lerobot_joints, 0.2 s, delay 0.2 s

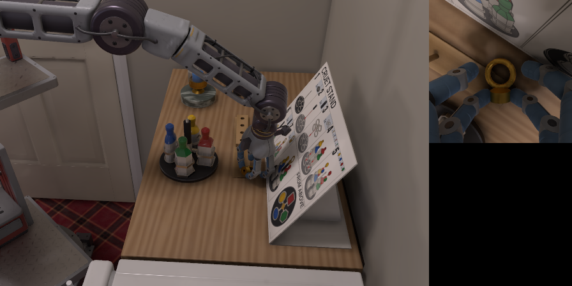R joints -42 86 40 12 61 53, 651 520 26, -22 6 -97, 93 -30 -22, 45, tips 18 -31 147, 18 30 146, -18 17 150, -18 -18 150. Torso joints 595. Base. Camera 1194 -199 827, -54 56 -62, 72 69 0
{"j1.pos": -42.1, "j2.pos": 86.4, "j3.pos": 40.0, "j4.pos": 12.5, "j5.pos": 61.1, "j6.pos": 53.2, "grip.pos": 36, "thumb_x.pos": 18.4, "thumb_y.pos": -30.5, "thumb_z.pos": 146.5, "index_x.pos": 18.4, "index_y.pos": 30.4, "index_z.pos": 146.4, "middle_x.pos": -18.4, "middle_y.pos": 16.8, "middle_z.pos": 149.7, "ring_x.pos": -18.4, "ring_y.pos": -18.1, "ring_z.pos": 150.1, "t1.pos": 594.6, "forward.pos": 0.0, "left.pos": 0.0, "turn_left.pos": 0.0}

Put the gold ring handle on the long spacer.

{"j1.pos": -42.3, "j2.pos": 83.6, "j3.pos": 44.2, "j4.pos": 11.1, "j5.pos": 58.9, "j6.pos": 53.6, "grip.pos": 36, "thumb_x.pos": 18.4, "thumb_y.pos": -29.7, "thumb_z.pos": 146.5, "index_x.pos": 18.4, "index_y.pos": 30.5, "index_z.pos": 146.6, "middle_x.pos": -18.4, "middle_y.pos": -0.3, "middle_z.pos": 144.7, "ring_x.pos": -18.4, "ring_y.pos": 0.3, "ring_z.pos": 144.4, "t1.pos": 594.6, "forward.pos": 0.0, "left.pos": 0.0, "turn_left.pos": 0.0}
